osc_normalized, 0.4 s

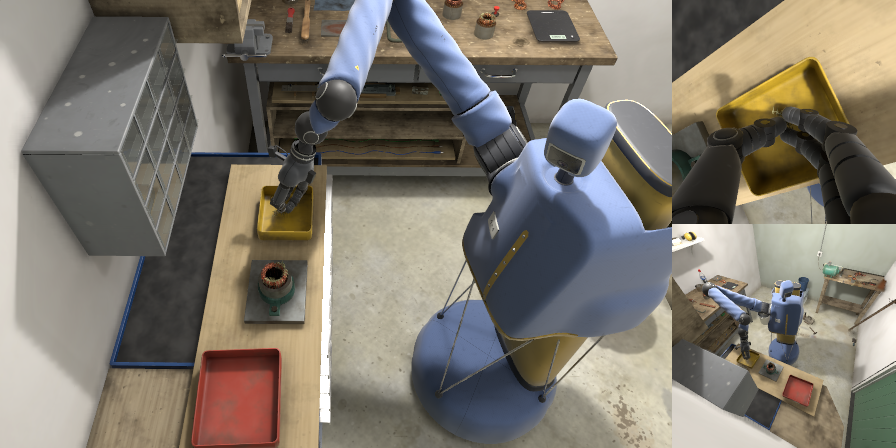R 698 -194 72, 32 2 -95, -64 -73 -23, 0, tips 0 -8 175, 15 7 178, -15 6 176. Camera 735 712 1143, -12 -60 -79, -98 19 0

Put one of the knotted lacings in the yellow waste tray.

[-0.002, -0.001, -0.008, 0.000, 0.000, 0.000, 1.00, 0.000, -0.046, 0.013, 0.000, 0.047, 0.008, 0.000, 0.032, 0.001]
